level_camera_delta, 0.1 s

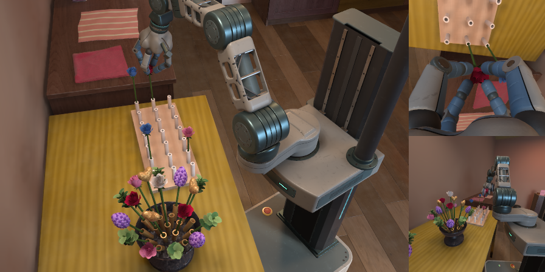R -180 828 1146, -25 96 9, -90 -27 33, 28, tips 0 -22 157, 23 0 157, 0 25 157, -23 0 157. Base. Camera 1847, 0 71 70, 100 0 0

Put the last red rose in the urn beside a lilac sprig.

R500501500500500499485t500509496i486500493m500485494r514500494 B500500500
